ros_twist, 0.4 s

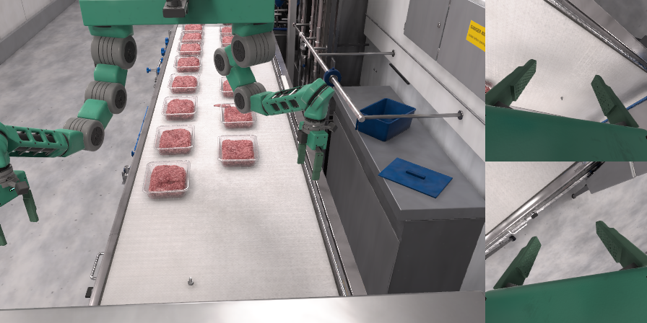R 601 -405 1244, 18 9 -98, 94 -32 14, 104. L 316 394 1216, 11 -7 -99, 97 25 9, 104. Base. Camera 1502 134 2000, -84 4 -54, 5 100 0

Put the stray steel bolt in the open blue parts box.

right_twist: {linear: {x: 0.000, y: 0.000, z: 0.000}, angular: {x: 0.00, y: 0.00, z: 0.00}}
right_gripper: {position: 0.104}
left_twist: {linear: {x: 0.030, y: -0.045, z: -0.032}, angular: {x: -0.09, y: -0.02, z: 0.04}}
left_gripper: {position: 0.064}
cmd_vel: {linear: {x: 0.000, y: 0.000}, angular: {z: 0.000}}
